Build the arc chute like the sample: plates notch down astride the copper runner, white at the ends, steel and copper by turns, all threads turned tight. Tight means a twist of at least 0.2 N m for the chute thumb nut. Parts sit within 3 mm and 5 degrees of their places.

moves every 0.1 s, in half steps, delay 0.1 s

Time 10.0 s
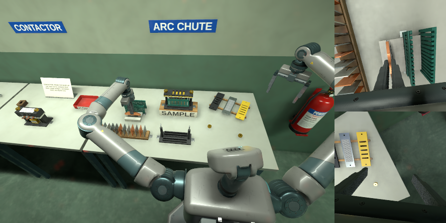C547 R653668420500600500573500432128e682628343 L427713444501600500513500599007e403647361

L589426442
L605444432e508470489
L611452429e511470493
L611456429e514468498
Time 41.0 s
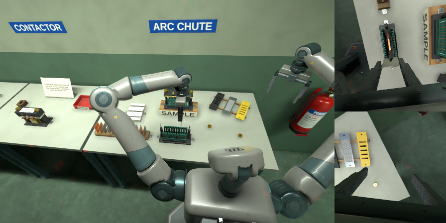C547 R653668420500600500573500432128e681628344 L513681396498600500513500599050e435611364

L525574495e509536550
L508556497
L503538496
L498518498
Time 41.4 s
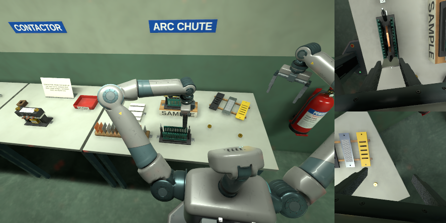C547 R653668420500600500573500432128e682628343 L516692396500600500513500599050e436615371

L498508498
hold
hold
hold
hold
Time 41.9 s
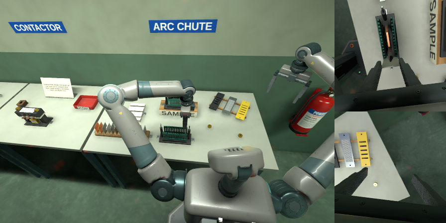C547 R653668419500600500573500432128e682628343 L516693396500600500513500599050e436615371

L498498498
hold
L496498499
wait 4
L498502498
L498504498500502500500
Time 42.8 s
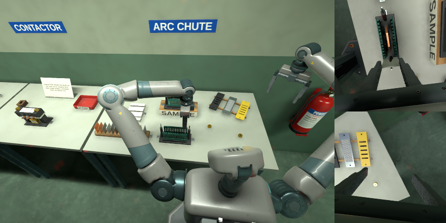C547 R653668419500600500573500432128e682628344 L516693396500600500513500599050e435616371

L498512498
L500520498
L500540498
L500558498
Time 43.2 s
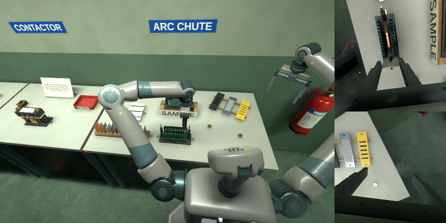C547 R653668419500600500573500432128e682628344 L516696396500600500514500599050e436617372

L498568498
L498566498
L498548498
L498530498
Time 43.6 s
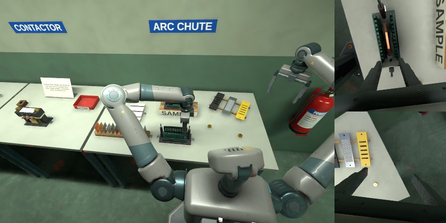C547 R653668420500600500573500432128e682628344 L516708396499600500514500599050e436620376

hold
L498504498
hold
hold
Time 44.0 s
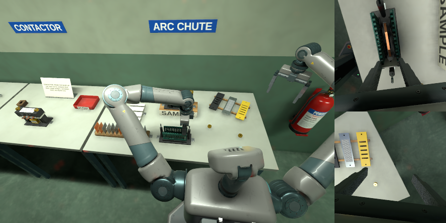C547 R653668419500600500573500432128e682628343 L516710396500600500514500599050e436620376

L498500498500500500510
hold
hold
hold
L500490498e499506504
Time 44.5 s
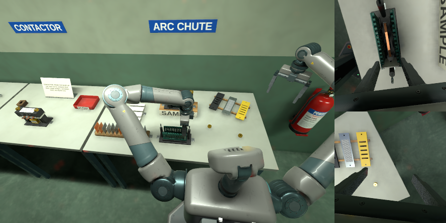C547 R653668420500600500573500432128e682628344 L516711396500600500514500599060e436620376

L500474498
L484466502500500500506
L453466505
L418476508
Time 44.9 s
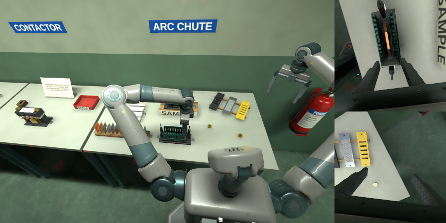C547 R653668420500600500573500432128e681628344 L515707396499600500514500599066e433621374

L391486513
L379494515500498500500e400556451
L375498514e402564450
L376500517e408568449
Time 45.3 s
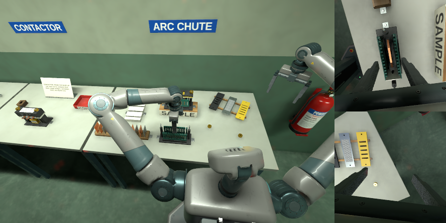C547 R653668419500600500573500432128e682628343 L496704399500600500514500599066e416629365

L376498517
L374500516
L374498516
L379500515
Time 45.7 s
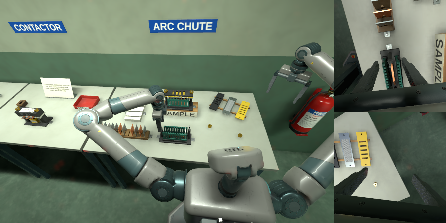C547 R653668419500600500573500432128e681628344 L474704402501600500514500599066e401641353

L383498516e448566454
L399504512
L420514509
L449522507
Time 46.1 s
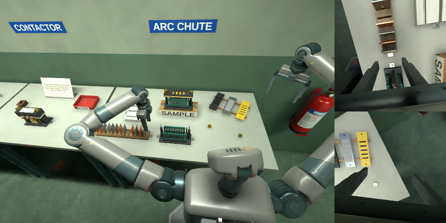C547 R653668419500600500573500432128e681628344 L454705404501600500513500599066e393653346

L475524503
L492518501
hold
L500502498
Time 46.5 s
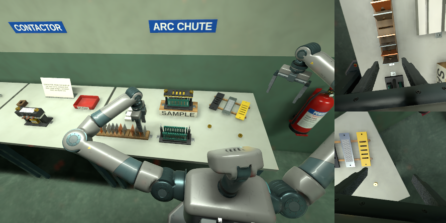C547 R653668420500600500573500432128e681628344 L449709405500600500513500599066e391655344

hold
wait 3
L504498499
hold
hold
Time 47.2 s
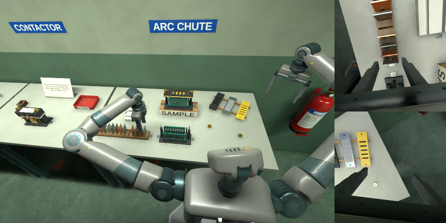C547 R653668419500600500573500432128e681628344 L449710405500600500513500599066e391655345

hold
hold
L501512496
L501524496
L501532496
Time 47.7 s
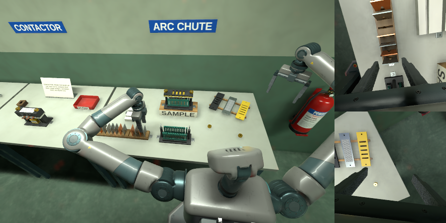C547 R653668419500600500573500432128e681628344 L450711405500600500513500599066e391656344

L500528498500500498500
L500516498
L500506498
hold
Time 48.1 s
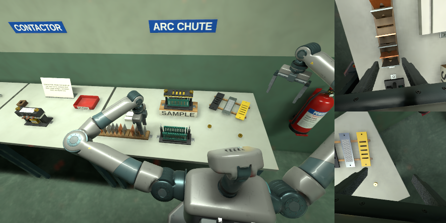C547 R653668420500600500573500432128e681628344 L450715405500600500513500599066e391658344

L500498498500500500477
hold
hold
hold
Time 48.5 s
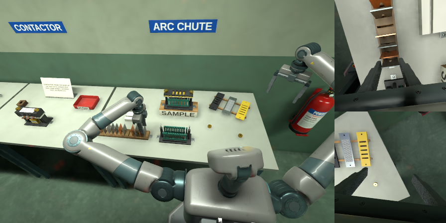C547 R653668419500600500573500432128e681628344 L450715405500600500513500599050e391658344

L500496498
L500488498
L500478498500500500490
L502468498
L502464498
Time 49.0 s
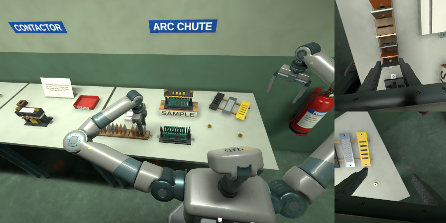C547 R653668420500600500573500432128e681628344 L449713405501600500513500599050e391657344

L503450496
L503432496
L508406497e519458511
L521388495e526442514
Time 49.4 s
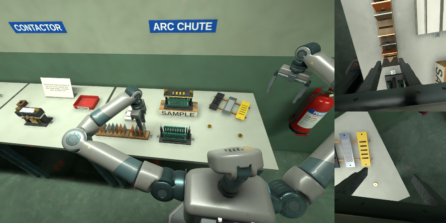C547 R653668419500600500573500432128e681628344 L450702405501600500513500599050e392652344

L546382490e537428521
L568388488
L595410483
L612432482
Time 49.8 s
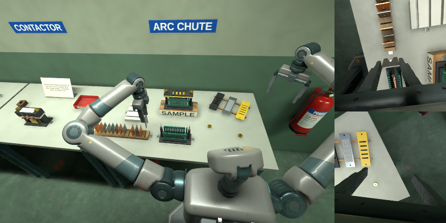C547 R653668419500600500573500432128e681628344 L460682404500600500513500599050e400638348

L624456479
L630472478e575426541
L634480479e581432544
L634486479e587436545
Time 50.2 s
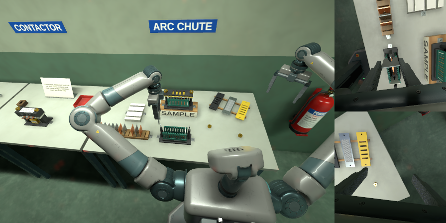C547 R653668419500600500573500432128e681628344 L483676400499600500513500599050e413623354

L634492479e591438543
L630502478e593444544
L614530482e581462544
L591562485e564484546
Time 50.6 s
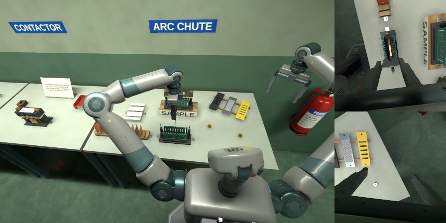C547 R653668419500600500573500432128e682627344 L506677397499600500513500599050e429613362

L556580492500502498500e538506542
L525580495
L507564497
L498544498
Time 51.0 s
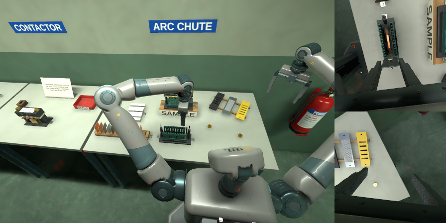C547 R653668420500600500573500432128e682628344 L513690397500600500514500599050e434614367

L498522498
L498508498
hold
hold
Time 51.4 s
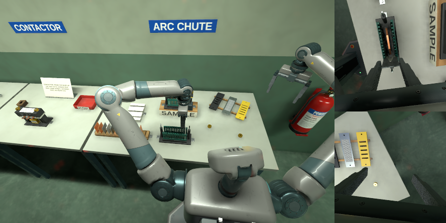C547 R653668419500600500573500432128e682628343 L513693396500600500514500599050e434615368

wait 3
L498498498
hold
hold
L496502497
L496504497500498500500
L498512498
L498522500
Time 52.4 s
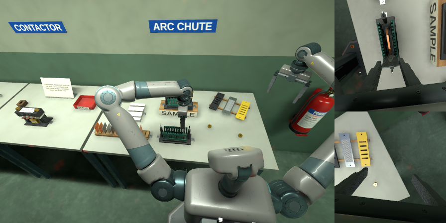C547 R653668419500600500573500432128e682628344 L513694396500600500514500599050e433615368

L498542498
L498558498
L498566498
L500564498e504526529
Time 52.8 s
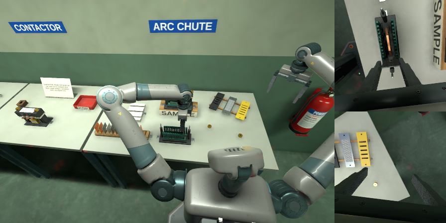C547 R653668419500600500573500432128e682628344 L513703397500600500513500599050e434617371

L498548498
L498530498
hold
hold
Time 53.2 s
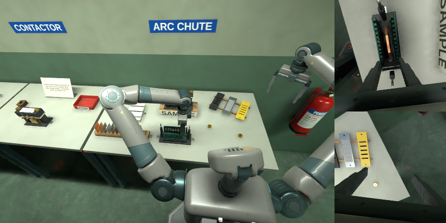C547 R653668420500600500573500432128e681628344 L513710396500600500513500599050e434620374

L498500498
hold
hold
L498500498500500500510
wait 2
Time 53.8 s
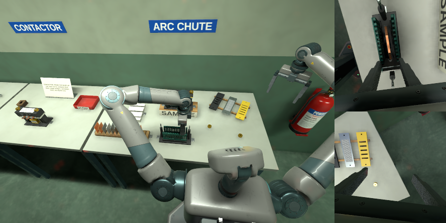C547 R653668419500600500573500432128e681628344 L513711396500600500513500599060e434620374

hold
L500490498
L500472498
L482462501500500500506
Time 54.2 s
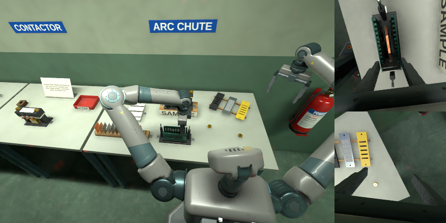C547 R653668419500600500573500432128e681628344 L513710396500600500513500599060e434620374

L447462507
L409474511
L383484514e402550452
L372492516e398562449
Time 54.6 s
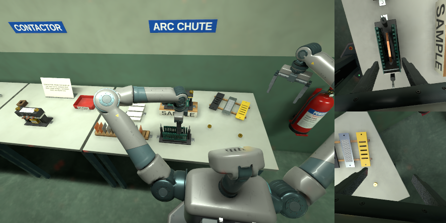C547 R654668419500600500573500432128e682628343 L503704398500600500513500599066e422623366

L368496516e403568446
L368496516e411568443
L368496516e417570442
L368494518e427570443
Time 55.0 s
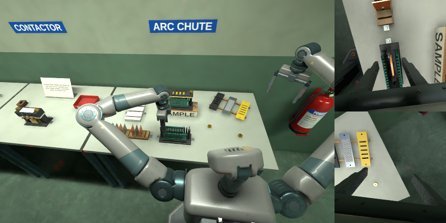C547 R653668419500600500573500432128e681628344 L480703401501600500513500599066e405636355

L368496518e435570446
L370496516e445568450
L374496516e454562455
L391504515e465556465
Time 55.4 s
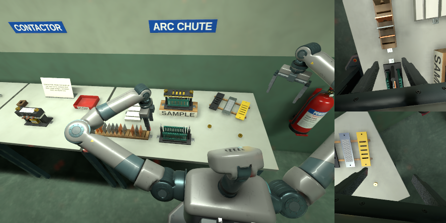C547 R653668419500600500573500432128e682628344 L457703404501600499513500599066e394649345

L416522510
L447534507
L475534503
L492524499
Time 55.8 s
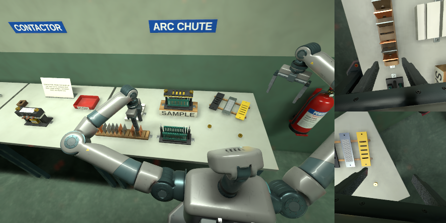C547 R653668419500600500573500432128e681628344 L443707406501600499513500599066e390657341

hold
hold
hold
hold
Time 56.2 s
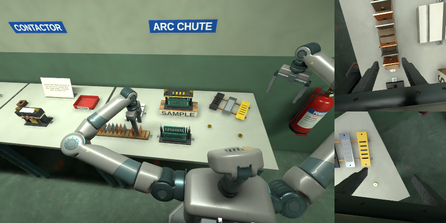C547 R653668419500600500573500432128e681628344 L442709406500600500513500599066e389658341

hold
L502498498
L504496499
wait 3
L500512498
L500526498
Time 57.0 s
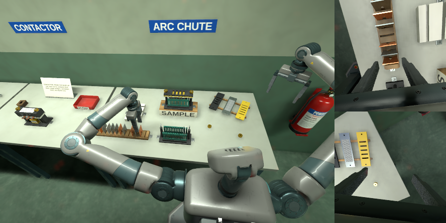C547 R653668419500600500573500432128e681628344 L443709406500600500513500599066e390657341

L500534498
L500528498
L501516496
hold
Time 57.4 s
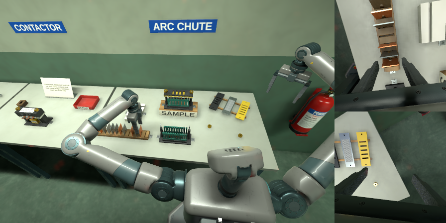C547 R653668420500600500573500432128e681628344 L443715406500600500513500599066e389659341

hold
L500498498502498500477
hold
hold
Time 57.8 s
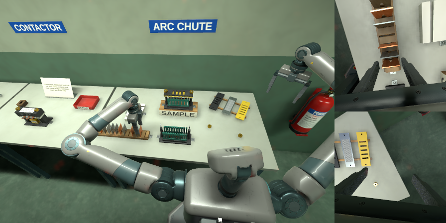C547 R653668419500600500573500432128e681628344 L443715406500600500513500599050e389660341

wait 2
L502490498500502500490
L502480498
L502470498
L500464498
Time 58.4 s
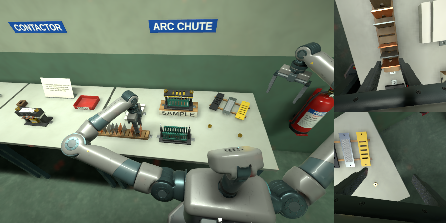C547 R653668420500600500573500432128e681628344 L443714406500600500513500599050e389659341

L500456498
L503442496
L513420496e516460512
L525400493e524444516
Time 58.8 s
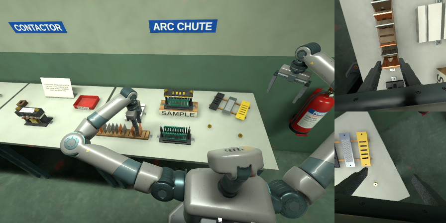C547 R653668420500600500573500432128e681628344 L443705406500600500513500599050e390654341

L546390492e533428521
L564394489e543418524
L587408486
L602426482
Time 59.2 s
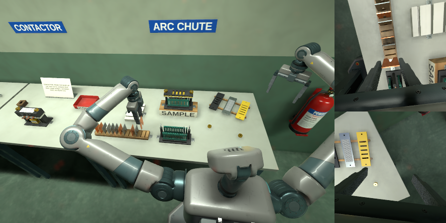C547 R653668419500600500573500432128e681628344 L451687405500600500513500599050e397641345

L614444482
L622460481
L624468479e569428538
L626472480e575432539
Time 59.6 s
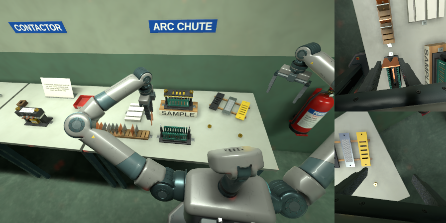C547 R653668419500600500573500432128e681628344 L471678402499600500513500599050e409626350

L626474480e579434538
L626478480e586436536
L624492479e586444536
L618514480e581456540
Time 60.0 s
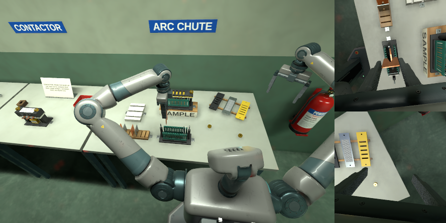C547 R653668420500600500573500432128e681628344 L494673399499600500513500599050e423614356

L593550485
L566576489
L535586493
L515578496
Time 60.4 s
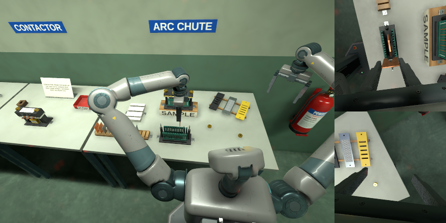C547 R654668419500600500573500432128e682628344 L510682397499600500513500599050e433611363

L502558498
L498540498
L498520498
hold
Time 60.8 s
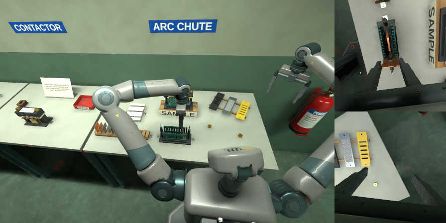C547 R653668419500600500573500432128e682628343 L511693397500600500513500599050e432613365

hold
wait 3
L496498497
hold
hold
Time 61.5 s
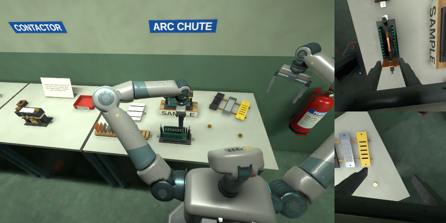C547 R653668419500600500573500432128e682628343 L510693397500600500513500599050e432613365

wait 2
L498502500
L498504500
L498512500
L498520498
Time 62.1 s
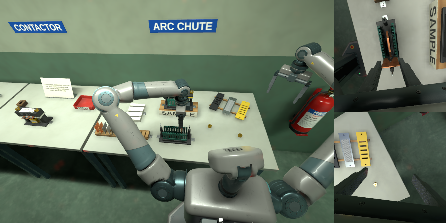C547 R653668419500600500573500432128e682628344 L510694397500600500513500599050e432614366

L498540498
L498560498e504522527
L498570498e505528533
L498566498e508524531
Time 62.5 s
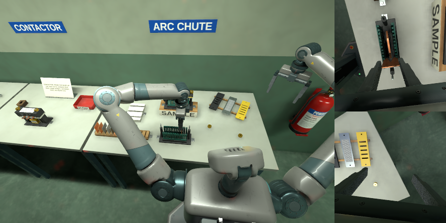C547 R653668419500600500573500432128e682628344 L510702397500600500513500599050e432617369

L498548498e507516521
L498528498e506512515
L498512498
hold
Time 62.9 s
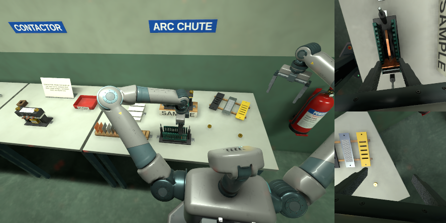C547 R653668419500600500573500432128e682628343 L510710397500600500513500599050e432619372

hold
L498498498
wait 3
L498498498500500500510
hold
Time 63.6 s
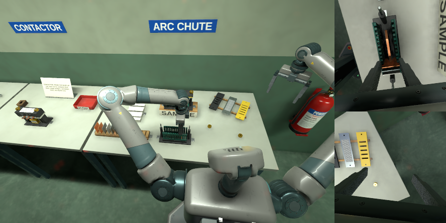C547 R653668419500600500573500432128e682628344 L510710397500600500513500599052e432619372

hold
L500486498
L498468498500500502506
L469462502
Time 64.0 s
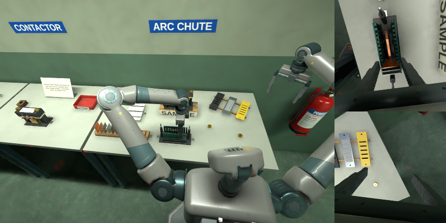C547 R653668420500600500573500432128e682628344 L510709397500600500513500599066e432618371

L430468508
L391480513
L370488516e394562447
L362494517
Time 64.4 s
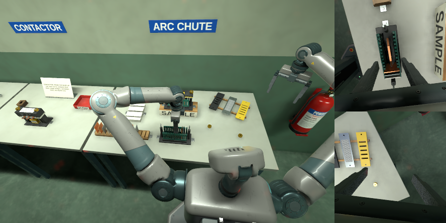C547 R653668419500600500573500432128e682628343 L498704399500600500513500599066e419623362

L362496517
L364496517
L364496517
L364496517e429576445
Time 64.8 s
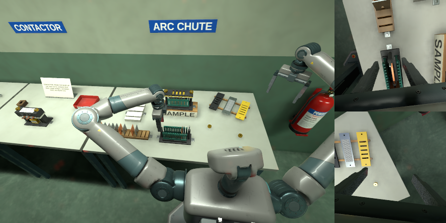C547 R653668419500600500573500432128e681628344 L473703402500600500513500599066e402637351

L362496517e436580451
L364496517502498502500
L368496518
L391508515
